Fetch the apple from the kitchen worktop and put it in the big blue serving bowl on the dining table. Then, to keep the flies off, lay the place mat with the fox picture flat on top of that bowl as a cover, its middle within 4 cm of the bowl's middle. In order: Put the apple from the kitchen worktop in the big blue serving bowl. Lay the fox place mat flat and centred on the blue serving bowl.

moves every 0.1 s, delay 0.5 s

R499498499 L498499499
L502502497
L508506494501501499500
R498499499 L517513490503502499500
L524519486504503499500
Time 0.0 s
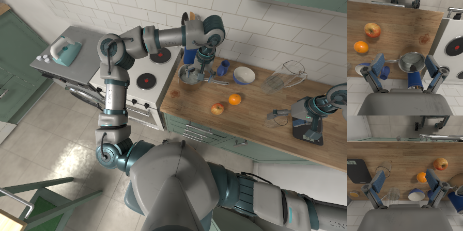C569 R617621290500600501405500530096e630573211 L530616343501600500404500529096e451574334 E517569

L531525483505504498500
L534527481505504498500
L535528480505504498500
L536529480505504497500e536508493
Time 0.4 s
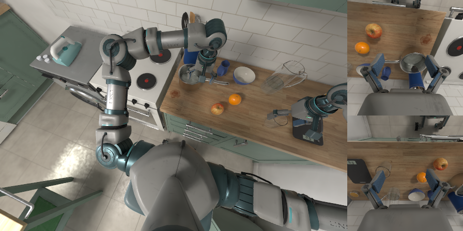C569 R617621290500600501405500530096e631573211 L533618341501600501405501530096e453574334 E517569

L536529481506505497500
L534530482506505497500
L530532485505504497500
L524534489504503497500
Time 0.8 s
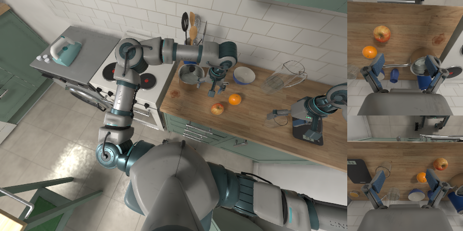C569 R617621290500600500405500530096e630573211 L547629334503600508406500535096e463577334 E517569

L517535495
L509536501
L503531504
L500523504
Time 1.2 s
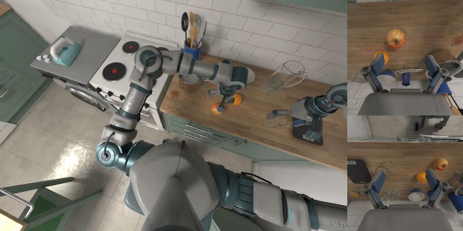C569 R616621290500600501405500530096e630572211 L562643326506599515409499541096e478581330 E517569

L499513502
L499505500
hold
hold
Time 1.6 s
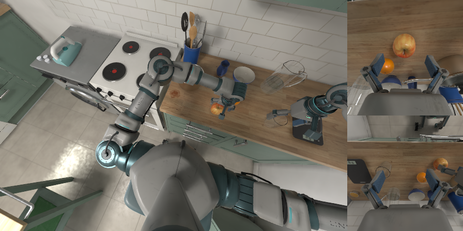C569 R616621290500600501405500530096e630572211 L569659325508598518410500543096e486589329 E517569

hold
hold
L498497499
L497496499
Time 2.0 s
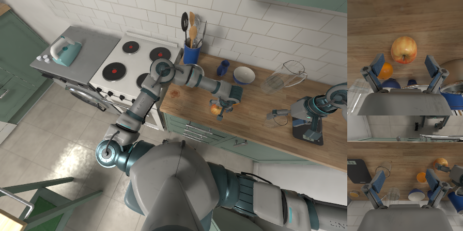C569 R616621290500600501405500530096e630572211 L570664326509598518410500543096e487594330 E517569

hold
hold
hold
L500506500
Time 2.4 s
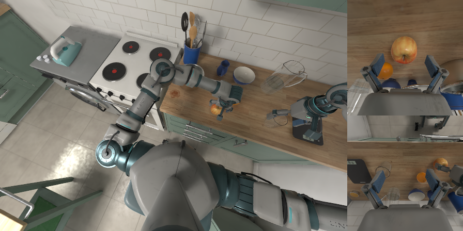C569 R616621290500600501405500530096e630572211 L570664326509598518410500543096e487594330 E517569

L501514501
L502521502
L502524502
L502521501
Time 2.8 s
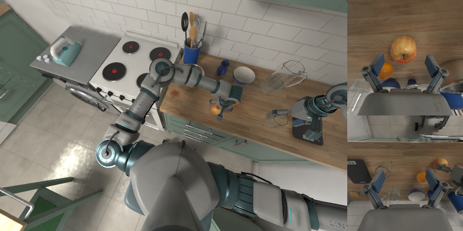C569 R616621290500600501405500530096e630572211 L569663326509598518410500543096e487593330 E517569

L501517502
L500509501
hold
L498498499
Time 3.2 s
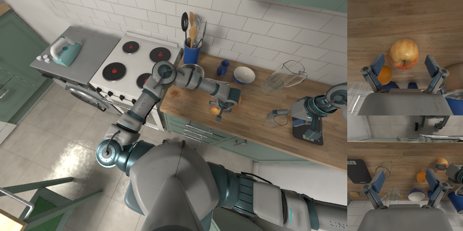C569 R616621290500600501405500530096e630572211 L570671327508598518410500543096e488597330 E517569

L498498499500500500460
L498498499500500500460
L499498499500500500460
L499498500500500500460
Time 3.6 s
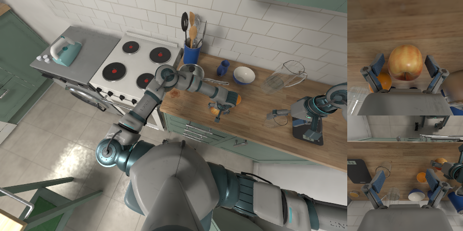C569 R616621290500600501405500530096e630572211 L571677328509598518410500543096e490602330 E517569

L499499499500500500490
L498499499501500500490
L498497499501500500490
L499490500
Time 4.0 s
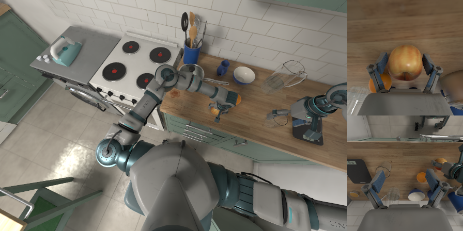C569 R616621290500600501405500530096e630572211 L571677328508598518410500543074e490601330 E517569

L499480500
L499466499
L498454499
L496448500
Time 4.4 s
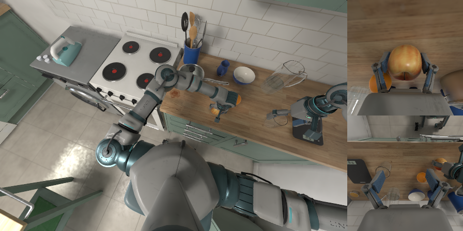C569 R616621290500600501405500530096e630572211 L571677328508598518410500543071e490601330 E517569

L491448502e492474497
L481453505e483475501
L470459508e473479506
L459470510499500500500e464483510
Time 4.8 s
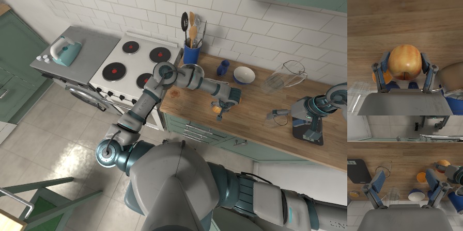C569 R616621290500600500405500530096e630572211 L571667328509598518410500543071e489597329 E517569

L452478513
L449483513
L449485513
L449485514
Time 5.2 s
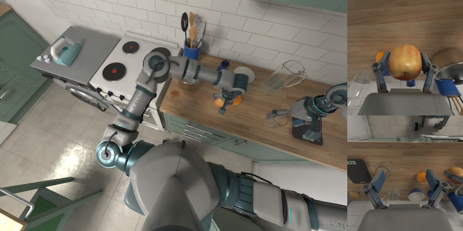C569 R616621290500600501405500530096e629572211 L566647329509598519410500543071e483586330 E517569

L449485514
L450486513e455496500
L450486513e455497497
L449485513e455500495
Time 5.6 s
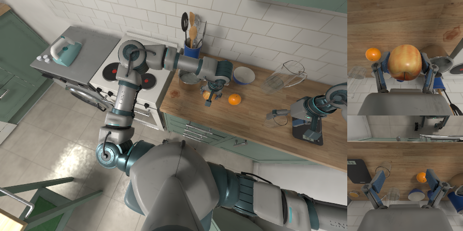C569 R616621290500600501405500530096e630572211 L547638335510598518410501543071e464579334 E517569

R499498499 L449486513e455503494
L451486513e458504492
L455487512e462505491
L464490509e472504492
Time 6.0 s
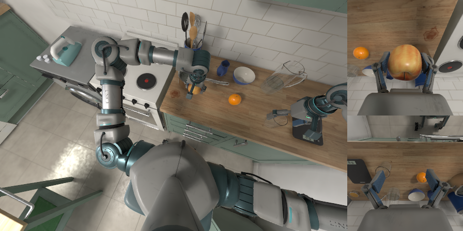C569 R616621290500600501405500530096e630573211 L526632341510598518410501543071e443578336 E517569

L475492506
L487496503
hold
hold
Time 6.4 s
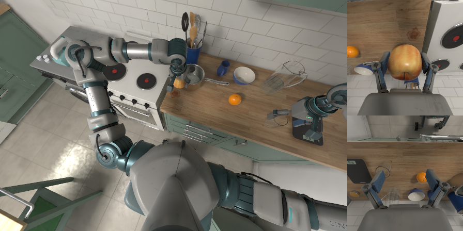C569 R617621290500600501405500530096e631572211 L506626346509598518410501543071e423578333 E517569

hold
hold
hold
E506499
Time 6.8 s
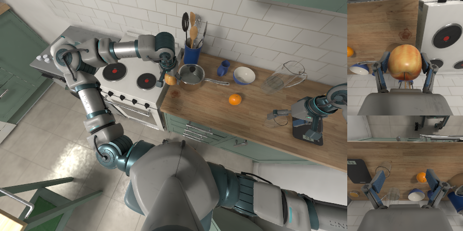C569 R617621290500600501405500530096e631573211 L497624349509598518410500543071e414580330 E517569

E522495
E548489
E578482
E607476
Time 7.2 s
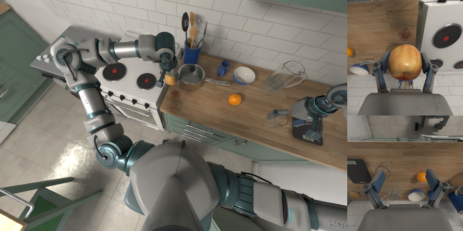C569 R617621290500600501405500530096e631573211 L497625349509598518410500543071e414580330 E517569

E632471
L498498499 E651466
E663464
E668462
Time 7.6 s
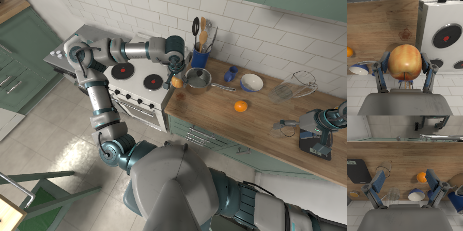C568 R623621275500600501409500541096e627573195 L511625348511598517416500554071e425580339 E524567

E666463
E656465
E639469
E616474
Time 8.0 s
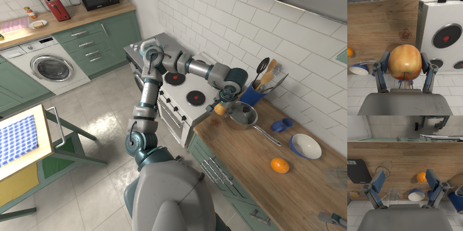C560 R625623201500600501445500583096e586575131 L569627323518598508457500590071e492582361 E556560

E589480
E557487
hold
hold
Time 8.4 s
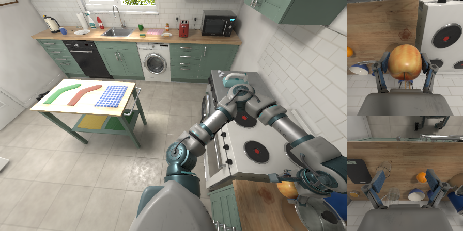C551 R574626126500600500512500599096e499578098 L610630254519598495526500597071e577585333 E596551

hold
hold
hold
hold
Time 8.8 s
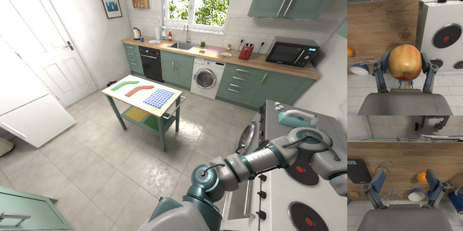C546 R530628105501600500547500588096e450580106 L611631211516598488559500580071e609586297 E618546

hold
B499501502
B497505506
B494509512
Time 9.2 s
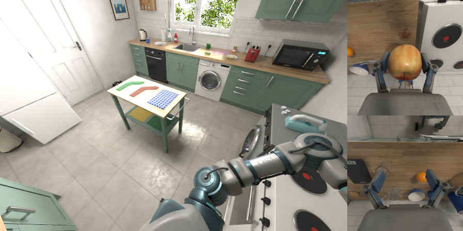C546 R528628104501600500549500587096e447580107 L611632209516598488561500579071e610587295 E619546

B490514519
B486519526
B483524532
B480527537
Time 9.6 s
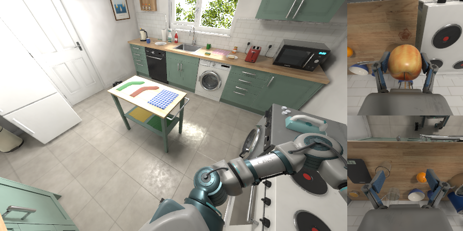C546 R528628104501600500549500587096e447580108 L611632209516598488561500579071e610587295 E619546

B476531543
B473534549
B470538554
B468541559
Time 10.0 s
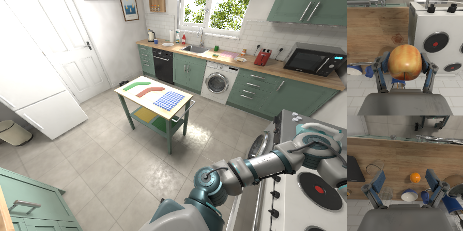C545 R528628106501600500549499587096e447579109 L611632210516598488561500579071e612587295 E619546

B465544563
B462547567
B460550571
B458552575
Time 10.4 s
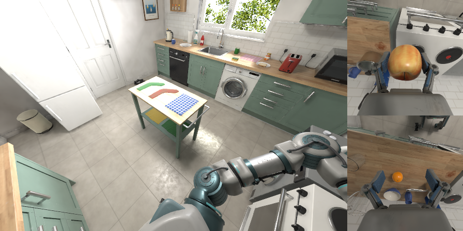C546 R528628105500600500549500587096e446579107 L611632210516598488561500579071e612587292 E619546

B457554577
B455555579
B454556582
B453557583
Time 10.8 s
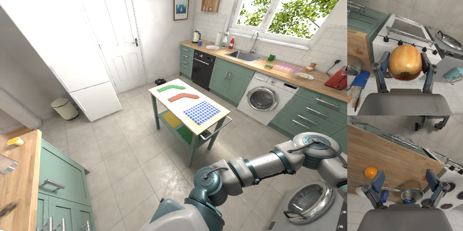C546 R528628105500600500549500587096e444579107 L611632210515598488561500579071e612587290 E619546

B452558583
B452558584
B453558584
B453558583
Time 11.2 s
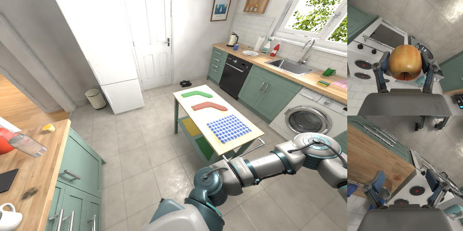C546 R527628105500600500549500587096e443579105 L611632209515598488561500579071e612587288 E619546

B453557582
B454555580
B456554578
B458552575
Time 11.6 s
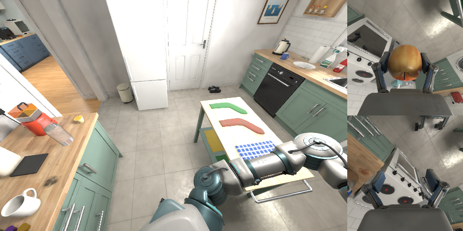C546 R527628104500600500549500587096e443580104 L610632209516598488561500579071e612586287 E619546

B459550572
B461548569
B464545565
B467542560
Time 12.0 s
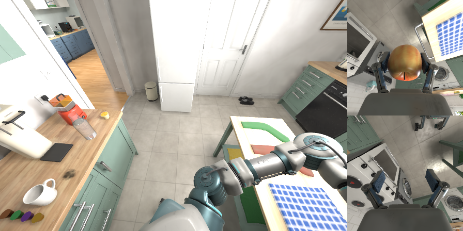C546 R527628104500600500549500587096e443580104 L610632209515598487561501579071e611586287 E619546

B469539556
B472536551
B475532545
B479528539
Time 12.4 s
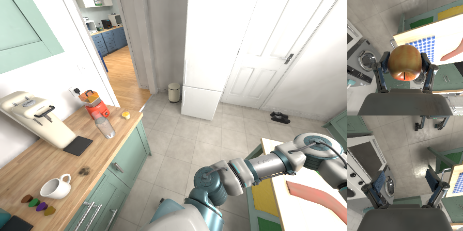C546 R527627104500600500549500587096e444580104 L610632208515598487561501579071e611586288 E619546

B482524534
B485520528
B489515521
B492511515
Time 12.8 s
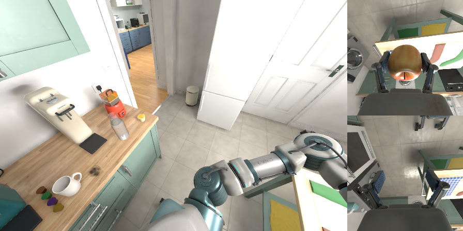C546 R527627103500600500549500587096e445580104 L610632208515598487561501579071e611586289 E619546

B495506509
B499502504
B503501505
B507503510
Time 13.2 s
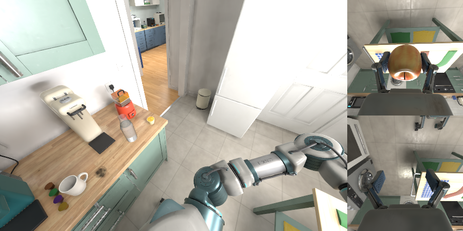C546 R527627103500600500549500587096e446580105 L610632208516598487561501579071e610586291 E619546

B511506517
B515509524
B518511531
B522513537
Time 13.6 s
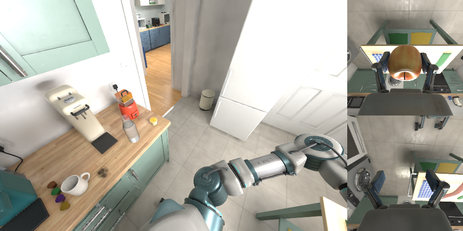C546 R527627103500600500549500587096e447580106 L611631208516598487561500579071e610586292 E619546

B525515543
B528516548
B532518554
B535520559
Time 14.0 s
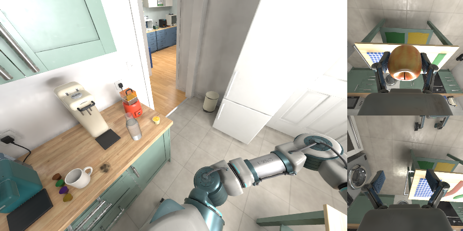C546 R528628105501600500549499587096e446580109 L611631209516598488561500579071e611587295 E619546

B537522564
B539524568
B542526572
B543528576
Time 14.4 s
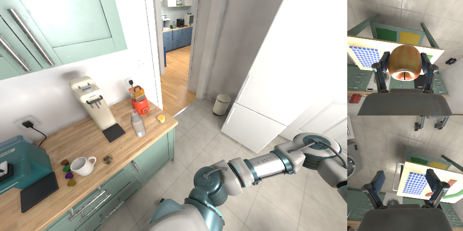C546 R528628105500600500549500587096e444579109 L611632209516598488561500579071e610587294 E619546

B545529579
B546529581
B547530583
B549531585
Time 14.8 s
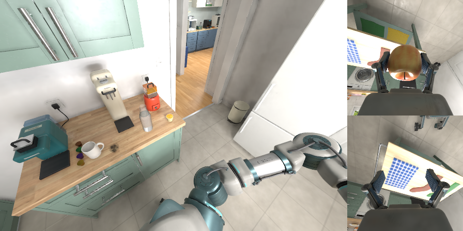C546 R528628105501600500549499587096e443579110 L611632210516598488561500579071e610587294 E619546

B549531585
B549531585
B549531586
B549531586
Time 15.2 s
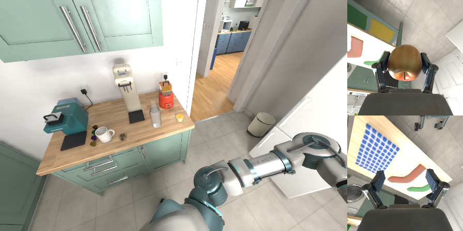C546 R528628105500600500549500587096e441579111 L611632210516598488561500579071e609587293 E619546

B547530584
B547530582
B546529580
B544528578
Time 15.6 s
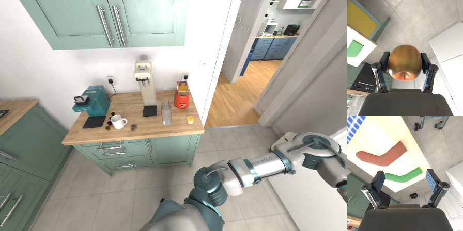C546 R528628105500600500549500587096e441579111 L611632210516598488561500579071e609587293 E619546

B542526574
B541525571
B539524567
B536522562
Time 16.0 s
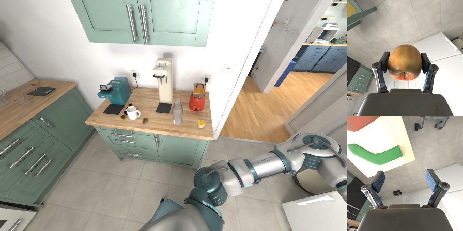C546 R528628105500600500549500587096e441579110 L611632210516598488561500579071e609587293 E619546

B533520557
B530518552
B527516547
B524514541
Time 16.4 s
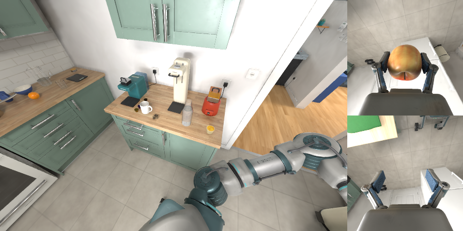C546 R527628105500600500549500587096e442579109 L611632209516598488561500579071e609587293 E619546

B520512535
B517510529
B513507522
B509505515
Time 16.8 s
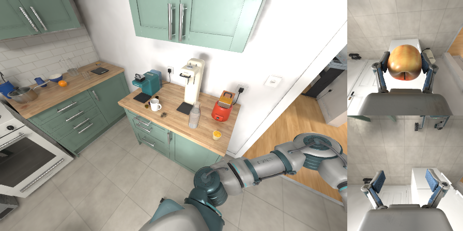C546 R527628104500600500549500587096e443580108 L610632209515598488561500579071e609587293 E619546

B505503509
hold
hold
hold
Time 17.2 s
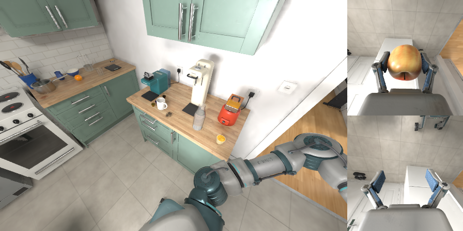C546 R527628104500600500549500587096e445580107 L610632209515598488561500579071e609586293 E619546

hold
hold
hold
hold
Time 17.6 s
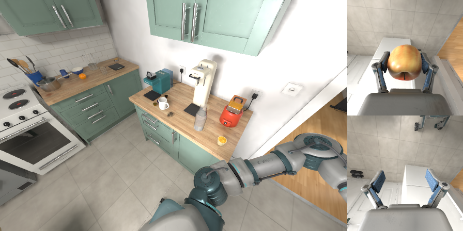C546 R527628104500600500549500587096e447580107 L610632209515598488561500579071e609586294 E619546

hold
E489500
E466500
E434500
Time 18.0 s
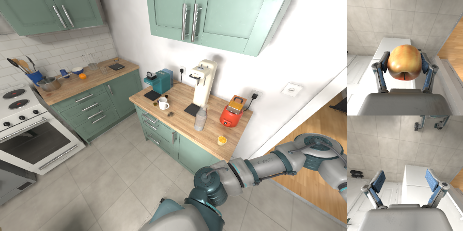C546 R527628104501600500549500587096e447580107 L611632209516598488561500579071e610586295 E619546

E402500
E375500
E356500
E347500
